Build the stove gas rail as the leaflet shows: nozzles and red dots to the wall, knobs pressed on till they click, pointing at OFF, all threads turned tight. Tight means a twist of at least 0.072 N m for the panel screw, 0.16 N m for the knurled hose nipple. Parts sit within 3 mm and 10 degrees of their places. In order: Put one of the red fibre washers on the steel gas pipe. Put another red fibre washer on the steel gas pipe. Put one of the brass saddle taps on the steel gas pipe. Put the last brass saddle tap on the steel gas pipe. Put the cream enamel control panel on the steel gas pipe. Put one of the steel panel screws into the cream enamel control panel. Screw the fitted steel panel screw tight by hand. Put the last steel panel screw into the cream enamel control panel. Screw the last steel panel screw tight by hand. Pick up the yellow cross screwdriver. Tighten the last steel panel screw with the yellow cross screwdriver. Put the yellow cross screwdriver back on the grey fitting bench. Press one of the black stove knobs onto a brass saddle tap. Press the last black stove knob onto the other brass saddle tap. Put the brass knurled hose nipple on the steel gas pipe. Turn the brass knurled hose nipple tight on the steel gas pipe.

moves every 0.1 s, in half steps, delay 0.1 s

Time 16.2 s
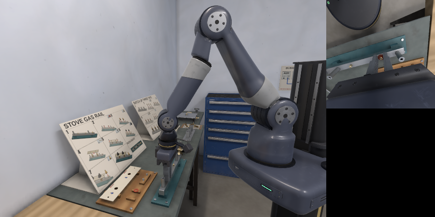C512 R502598392500600500468500405017e538463393

hold
hold
hold
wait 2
R503488501500500500504
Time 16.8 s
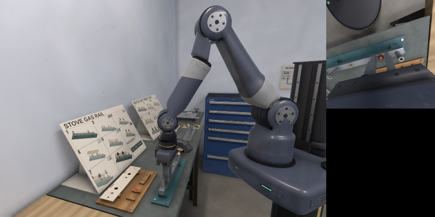C512 R502598392500600500468500405026e538463393

R501476502
R496458500
R488448496
R469458492
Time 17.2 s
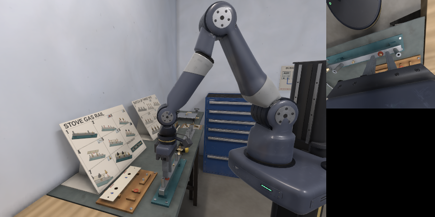C512 R501592392500600500468500405030e542460393

R449480489
R425506483
R413528479
R414546481
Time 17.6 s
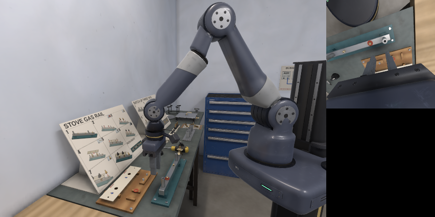C512 R488589389500600500468500405030e541461392

R424550484
R446540488
R469524492
R486510497
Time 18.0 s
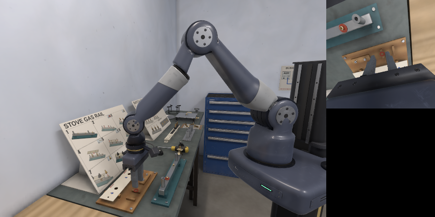C512 R474599386501600500468500405030e527474390

hold
hold
hold
R503504501
R501510504
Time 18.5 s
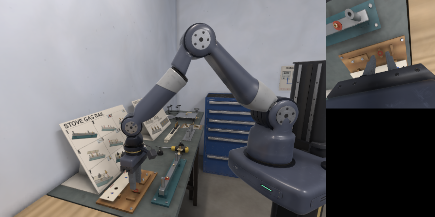C512 R472600385500600500468500405030e526475389

R501520504
R501524502
R501520502
R501514502
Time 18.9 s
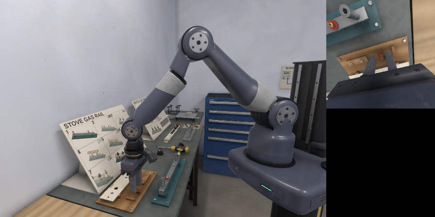C512 R472604386500600500468500405030e524478390

hold
hold
R502498499500498500497
hold
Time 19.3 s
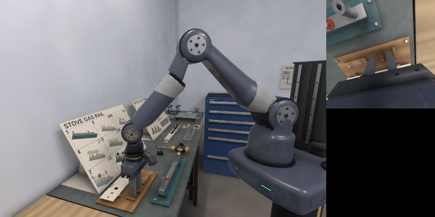C512 R472606386500600500468500405030e523479390

R502500499500500500497
hold
R501498502500500500497
hold
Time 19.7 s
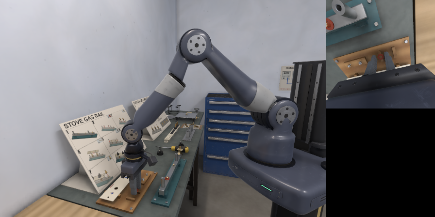C512 R472606386500600500468500405025e523479389

R501498502500500500497
hold
R502500499500500500497
hold
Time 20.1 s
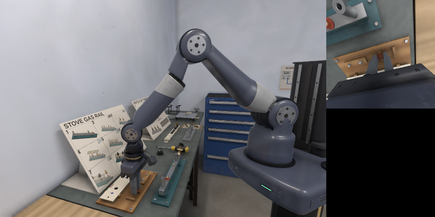C512 R472606386500600500468500405019e523479390

R503500501500500500497
hold
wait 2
R503488501
R505474502
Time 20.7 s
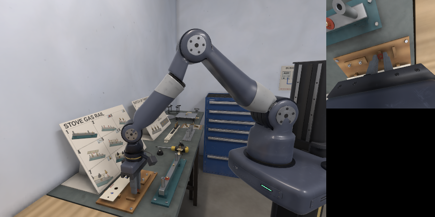C512 R472606386501600500468500405017e523479390

R514456510
R527444522
R546452538
R563470549
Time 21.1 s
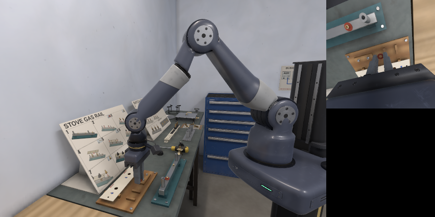C512 R476596389500600500468500405017e528472391

R572484556
R576494561
R577500563
R576500561
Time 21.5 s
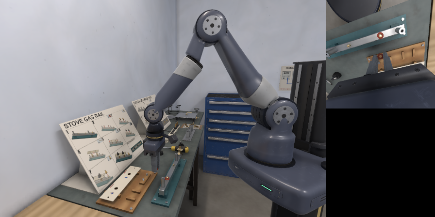C512 R493593402500600500468500405017e537464398

R570500555
R563500549
R546504536
R527510522
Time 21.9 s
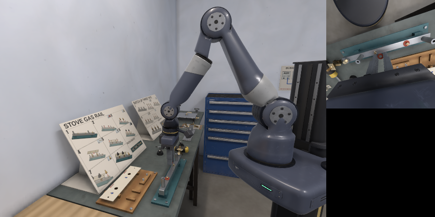C512 R507593413500600499468499405017e544459405

R512508510
hold
hold
hold
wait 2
